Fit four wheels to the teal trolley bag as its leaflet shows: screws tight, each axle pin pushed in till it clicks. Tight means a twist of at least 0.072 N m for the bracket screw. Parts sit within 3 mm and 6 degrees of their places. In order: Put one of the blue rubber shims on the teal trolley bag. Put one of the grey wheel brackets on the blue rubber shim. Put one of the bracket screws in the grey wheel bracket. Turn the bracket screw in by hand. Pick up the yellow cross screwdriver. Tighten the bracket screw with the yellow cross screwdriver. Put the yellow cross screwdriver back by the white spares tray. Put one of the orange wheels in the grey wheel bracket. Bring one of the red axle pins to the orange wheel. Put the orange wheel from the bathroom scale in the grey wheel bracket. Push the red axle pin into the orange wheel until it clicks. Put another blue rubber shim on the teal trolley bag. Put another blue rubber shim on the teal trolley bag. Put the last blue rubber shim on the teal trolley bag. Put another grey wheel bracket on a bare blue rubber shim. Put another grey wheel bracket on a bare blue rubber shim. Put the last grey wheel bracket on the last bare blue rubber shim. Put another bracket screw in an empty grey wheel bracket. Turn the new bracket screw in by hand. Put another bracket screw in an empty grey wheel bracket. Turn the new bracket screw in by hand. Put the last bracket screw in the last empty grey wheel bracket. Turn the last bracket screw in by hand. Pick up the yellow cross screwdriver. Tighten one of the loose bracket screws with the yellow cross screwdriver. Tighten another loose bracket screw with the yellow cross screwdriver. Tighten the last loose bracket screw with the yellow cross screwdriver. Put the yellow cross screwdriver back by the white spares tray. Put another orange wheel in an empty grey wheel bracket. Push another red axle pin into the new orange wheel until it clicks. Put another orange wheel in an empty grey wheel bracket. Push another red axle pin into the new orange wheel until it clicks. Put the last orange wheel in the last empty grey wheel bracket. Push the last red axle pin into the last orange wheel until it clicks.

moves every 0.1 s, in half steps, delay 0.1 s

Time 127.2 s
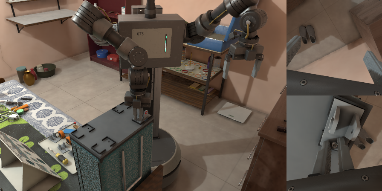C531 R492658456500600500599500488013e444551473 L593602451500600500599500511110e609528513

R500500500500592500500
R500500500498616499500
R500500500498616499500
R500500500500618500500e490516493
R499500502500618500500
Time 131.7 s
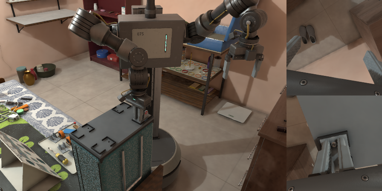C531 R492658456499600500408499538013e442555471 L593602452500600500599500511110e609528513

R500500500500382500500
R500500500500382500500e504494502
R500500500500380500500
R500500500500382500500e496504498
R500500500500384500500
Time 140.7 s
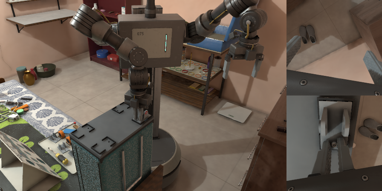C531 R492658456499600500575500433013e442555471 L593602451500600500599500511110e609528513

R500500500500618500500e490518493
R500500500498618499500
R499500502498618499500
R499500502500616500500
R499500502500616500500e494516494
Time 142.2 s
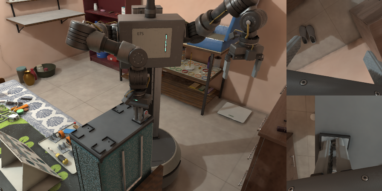C531 R492658456499600499422500562008e436566468 L593602451500600500599500511110e609528513

R499500502500620500500
R499500502500620500500e498504499
R499500502500620500500e502496501
R499500502500616500500e502494501
R499500502500616500500
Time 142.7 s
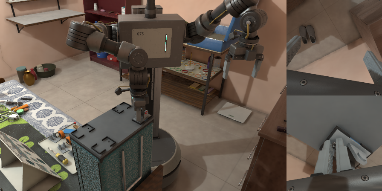C531 R492658456499600499503501600008e437565468 L593602451500600500599500511110e609528513

R499500502498618499500e500500500
R499500502498620499500e501492503
R499500502500618500500
R500500500500594500500
R500500500500550500500
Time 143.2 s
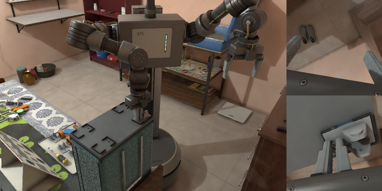C531 R492658456499600499587501550008e437567467 L593602452500600500599500511110e609528513

hold
hold
hold
R500500500500454500510
R500500500500408500505e504482505
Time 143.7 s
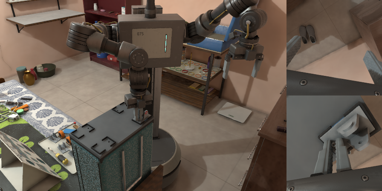C531 R492658456499600499588501547008e437567467 L593602452500600500599500511110e609528513

R500500500502384501500
R500498500502382501500
R502498501502382501500e506480506
R500498500500382500500
R500498500500380500500
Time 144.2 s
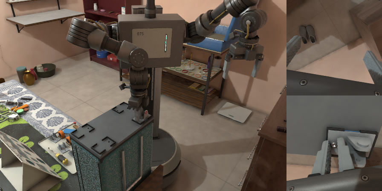C531 R492658456499600499506501600013e438562469 L593602452500600500599500511110e609528513

R499500502500382500500e507476508
R499500502502384501500
R502500501502382501500
R501498498500382500500
R500500500500382500500e507478508
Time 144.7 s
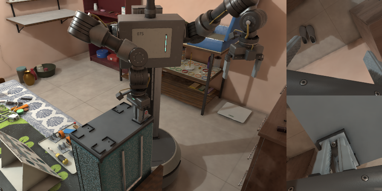C531 R492658456499600499417500556013e440557470 L593602452500600500599500511110e609528513

R499500502500384500500
R500500500500382500500
R500500500500382500500
R500498500500384500500e504496502
R498498499502382501500
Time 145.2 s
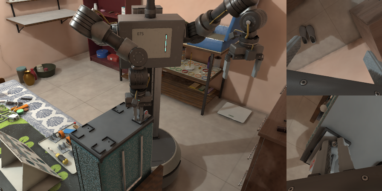C531 R492658456500600499405500468013e442553472 L593602452500600500599500511110e609528513

R500500500502382501500e496504498
R500500500500384500500
R500500500500384500500
R498498499500382500500e500500500
R501500503500382500500
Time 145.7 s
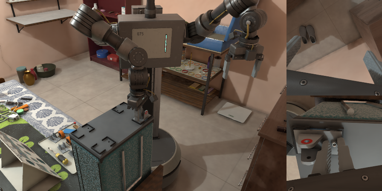C531 R492658456500600500489500401013e443553472 L593602452500600500599500511110e609528513

R499502502500382500500e498502499
R500500500500384500500e500500500
R500500500502384501500
R500500500501384503500
R500498500499382502500
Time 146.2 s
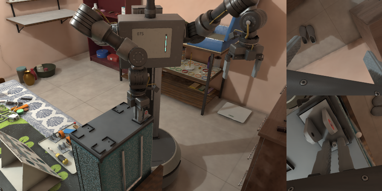C531 R492658456499600500579500438013e444552473 L593602451500600500599500511110e609528513

R500498500500388500500
R500498500500428500500
hold
hold
R500500500500500500500
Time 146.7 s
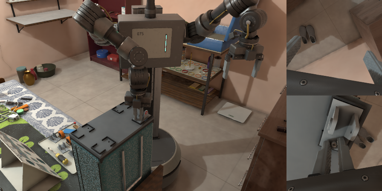C531 R492658456499600499599500487013e445549474 L593602452500600500599500511110e609528513

hold
hold
R499500502500500500487
hold
hold
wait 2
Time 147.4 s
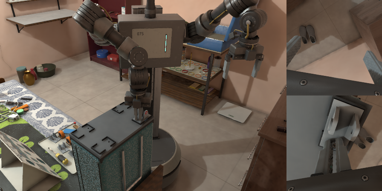C531 R492658456499600499599500487007e445549474 L593602452500600500599500511110e609528513

hold
R500500500500524500500
R500500500500568500500
R500500500500600500500
R498500499501614498500
R498500499499616497500e486518492
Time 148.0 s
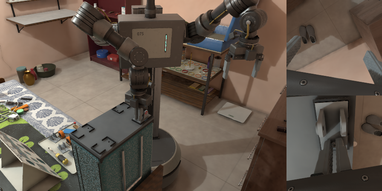C531 R492658456499600500575500434008e443553472 L593602451500600500599500511110e609528513

R498500499498616499500
R498500499499616502500
R497500501500616500500
R497500501498616499500
R497500501498616499500e489516494
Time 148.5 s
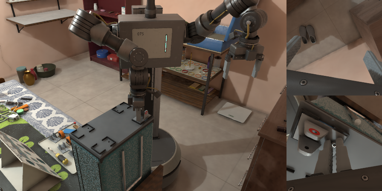C531 R492658456500600499484499401008e440558470 L593602451500600500599500511110e609528513

R499500502500616500500
R499500502500616500500
R499500502500614500500
R498500504500614500500
R498500504500614500500e496514495
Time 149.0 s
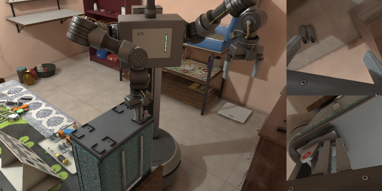C531 R492658456500600499405499470008e438563469 L593602451500600500599500511110e609528513

R498500504500616500500
R498500504500616500500
R500500504500616500500
R501500503501616498500e500500500
R501500503501616498500
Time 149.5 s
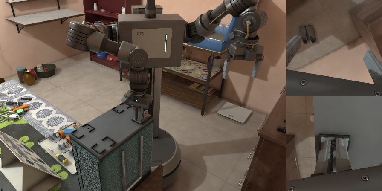C531 R492658456499600499418500557008e436566468 L593602451500600500599500511110e609528513

R501500503500616500500e500500500
R501500503500616500500e504494502
R501500503500616500500e504492502
R501500503500614500500
R501500503498616499500e498504499
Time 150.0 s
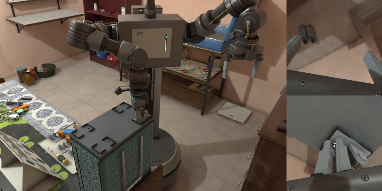C531 R492658456499600499514501599008e437566468 L593602451500600500599500511110e609528513

R502500501499616497500e499494502
R502500501501592498500
R502500501500548500500
hold
hold
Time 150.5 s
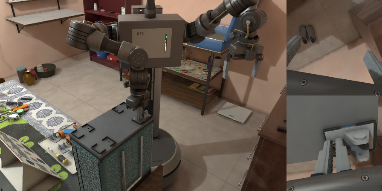C531 R492658456499600499562501579008e437565468 L593602451500600500599500511110e609528513

hold
R499500502500458500510
R499500502502418501505
R500500500502396501500e506480506
R503498499500396500500
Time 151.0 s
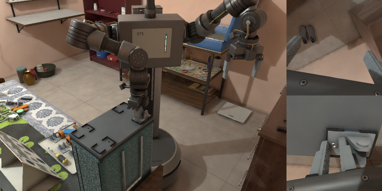C531 R492658456499600499522501598013e438564468 L593602452500600500599500511110e609528513

R500498500500394500500
R499500502502396501500
R500500500502396501500e508480506
R500498500500394500500
R500498500500394500500
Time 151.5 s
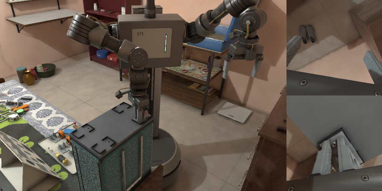C531 R492658456499600499429500570013e439559470 L593602451500600500599500511110e609528513

R500500500500394500500e508482506
R500500500500396500500
R500500500500394500500
R500500500502394501500e511480508
R500498500502402501500
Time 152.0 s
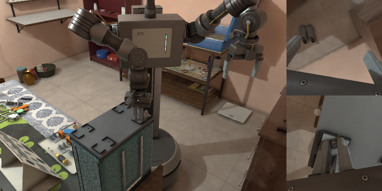C531 R492658456500600499400500495013e442555471 L593602452500600500599500511110e609528513

R500498500500436500500
hold
R498500499500496500500
R498500499500500500500
hold
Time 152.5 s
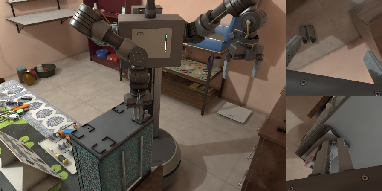C531 R492658456500600500406499467013e443553472 L593602451500600500599500511110e609528513

R501500503500500500488
hold
R500500500
hold
R500500500500520500500
